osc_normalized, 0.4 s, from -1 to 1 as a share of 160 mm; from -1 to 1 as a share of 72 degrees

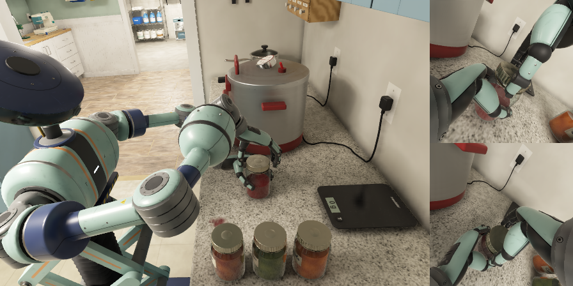R 577 74 1023, 1 -1 -100, 99 10 1, 85, tips 15 -3 124, 21 96 125, 4 97 125, -13 93 122. L 585 62 954, 57 -71 -41, -78 -62 0, 63, tips 16 -9 124, 21 -86 125, 5 -88 125, -12 -90 121. Camera 502 -597 1513, -6 85 -53, 100 2 -8

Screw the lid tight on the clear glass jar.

[-0.007, -0.018, -0.008, -0.002, 0.004, 0.514, -0.53, 0.000, 0.043, -0.001, 0.000, -0.039, 0.000, 0.000, -0.031, 0.000, 0.000, -0.033, 0.000, 0.000, 0.000, 0.000, 0.000, 0.000, 0.000, -0.01, 0.000, 0.000, 0.000, 0.000, 0.000, 0.000, 0.000, 0.000, 0.000, 0.000, 0.000, 0.000]
